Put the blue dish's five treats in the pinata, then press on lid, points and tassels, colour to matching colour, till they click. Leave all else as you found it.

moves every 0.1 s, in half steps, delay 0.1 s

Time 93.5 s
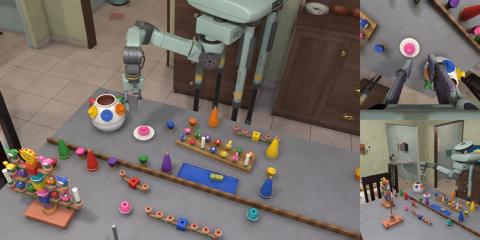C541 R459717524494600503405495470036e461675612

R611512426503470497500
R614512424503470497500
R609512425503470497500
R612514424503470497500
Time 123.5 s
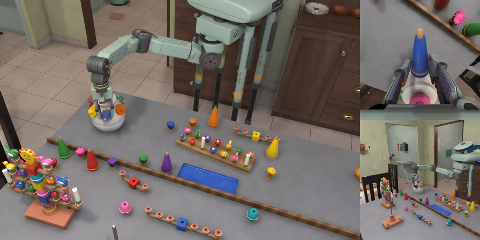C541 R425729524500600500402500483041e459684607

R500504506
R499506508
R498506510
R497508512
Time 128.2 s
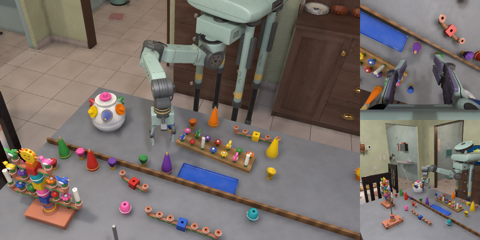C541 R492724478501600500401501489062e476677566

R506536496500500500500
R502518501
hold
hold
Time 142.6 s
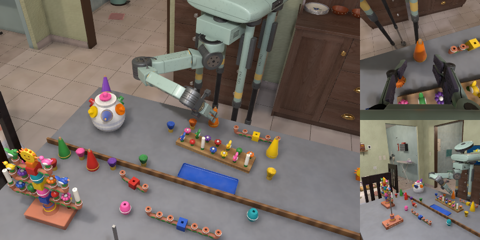C541 R542742541540577550578500437062e462706581

hold
R508516512
R516536524
R525552534
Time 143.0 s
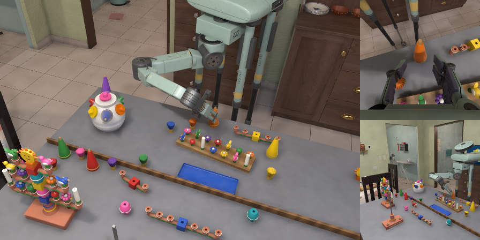C541 R543744542540577550578500437062e462707581

R528554537500500500492
R524546531
R517534522
R509518510
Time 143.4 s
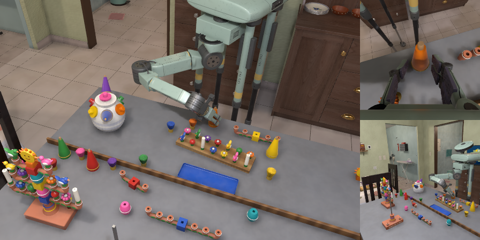C541 R548755549540576550578500438054e461713583

R503506503
hold
R500498500500502500482
hold
R500500500500500500500
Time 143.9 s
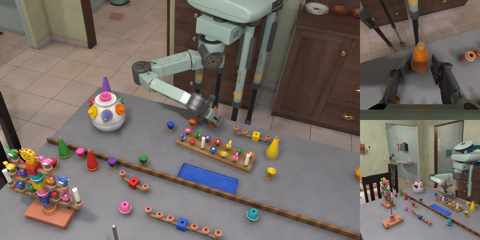C541 R549756550541577550578500437053e461715584

hold
hold
hold
hold
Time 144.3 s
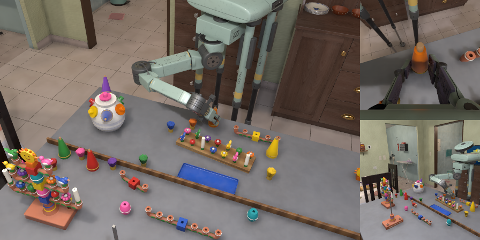C541 R549756550541576550578500437039e461715584

hold
R498480499
R494454498500502504500
R476430495501514520500
R454414492501526537500e499388514
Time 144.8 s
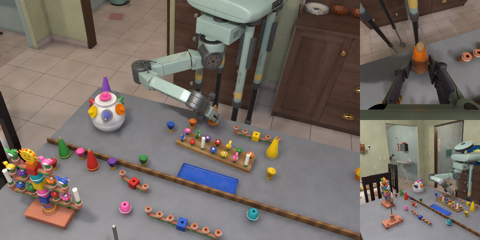C541 R548752550540577550577501437039e461712584

R420420486500536549500e498372538
R392432479499544558500e505372552
R378448478497548557500e510390562
R373458478493548555500
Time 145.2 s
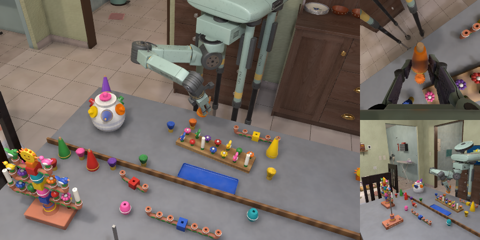C541 R532735547523588541554523419039e461687591

R369464478488546551500
R367468478484546547500
R362472478480548546500
R364476479476548544500
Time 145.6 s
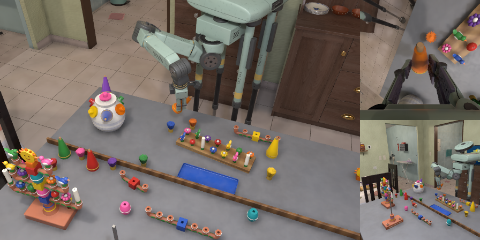C541 R505726542501596529512528405039e464670605

R360478479472548543500e500492554
R361484482467546541500e495508556
R371496488460542536500
R381504496460536531500e493526572
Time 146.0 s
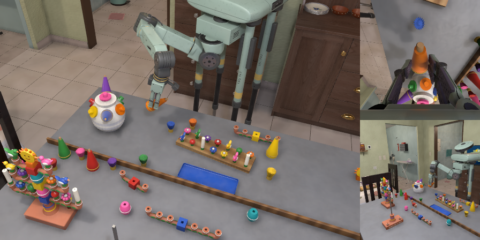C541 R476722538479597513472507404039e464667617

R412514504470522521500e482552555
R435522507480512512500e483552543
R454524508489504506500
R467520508
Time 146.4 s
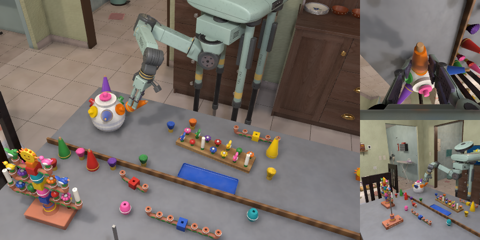C541 R456724538465594497455480413040e462674629

R483512506
hold
R500500500500502500500
hold
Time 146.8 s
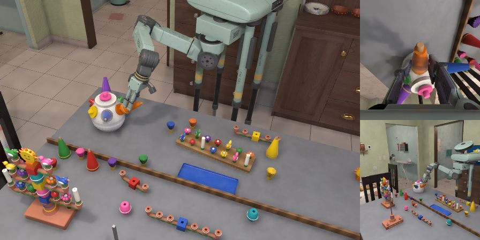C541 R452726539464593495455478413040e462677632

hold
R499502502
R497504503
R494506504
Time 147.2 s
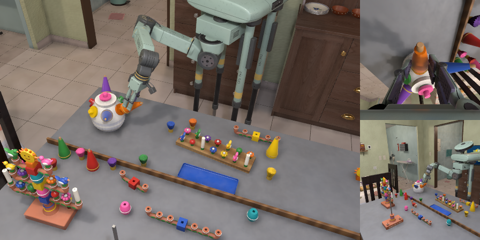C541 R452727539464593495454478414040e462677631

R492506503
R492506503
R492504503
R495504502
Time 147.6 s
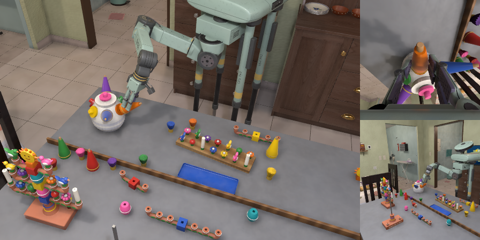C541 R450728540464593495454478414040e462678632

R495504502
R495504502
R492504503
R490504503
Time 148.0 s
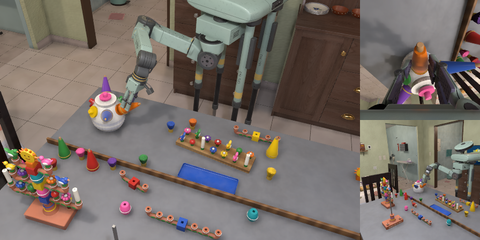C541 R449729541464593495454478414040e462678633

R490506503
R490506503
R492504503
R495504502
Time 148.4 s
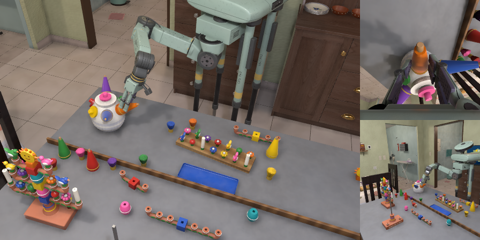C541 R447730541464593495455478414040e461679634

R492506503
R490508505
R490508505
R487510506
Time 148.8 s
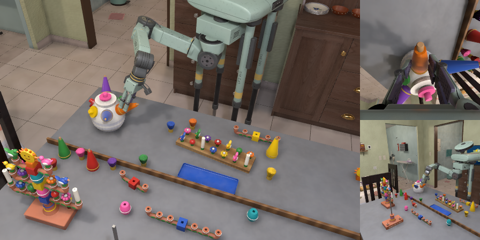C541 R447730541465593495455478414040e461679634

R500502500
hold
hold
hold
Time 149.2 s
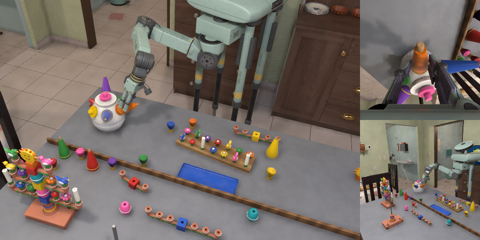C541 R447730541464593495455478414040e461679634

hold
hold
R499500502
R502498501
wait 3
R502498501500502500513
hold
hold
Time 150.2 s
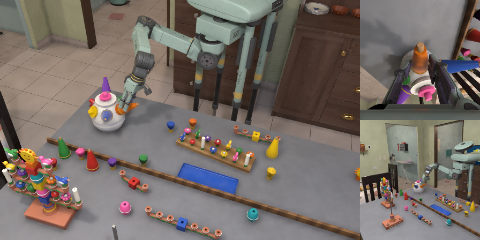C541 R447730541464593495454478414042e462679634

R500500500
hold
hold
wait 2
R508480501500500500504
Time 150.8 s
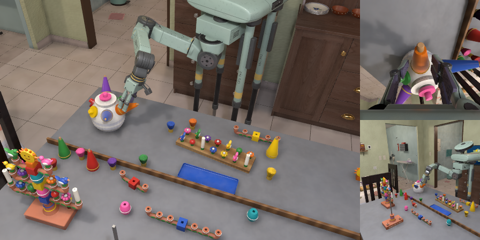C541 R447730541464593495454478414053e462679634

R518458503
R531434504498502499500
R546424503493508497506
R580442499481522495500
